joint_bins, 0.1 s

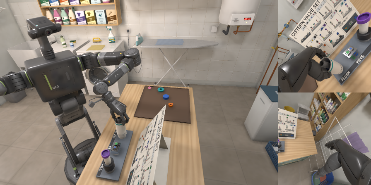R joints 113 43 -70 78 -103 97 -147, 544 -270 1319, 0 0 -100, 100 0 0, 96, tips 15 -12 123, 21 106 124, 4 106 125, -13 107 122, -28 104 102. L joints 100 42 -108 120 55 -88 106, 450 184 998, -3 4 -100, -91 -42 1, 50, tips 15 -13 124, 24 -78 125, 6 -78 125, -10 -43 56, -22 -42 51. Torso joints 348. Base. Camera 1071 -82 1654, -68 46 -57, 59 80 -6

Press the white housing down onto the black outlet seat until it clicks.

128 128 128 128 128 128 128 255 128 128 128 128 128 128 128 128 128 128 128 128 128 128 128 127 127 126 127 126 129 130 94 128 128 128 128 128 128 128 128 128 128 128 128 128 128 128 128 128 128 128
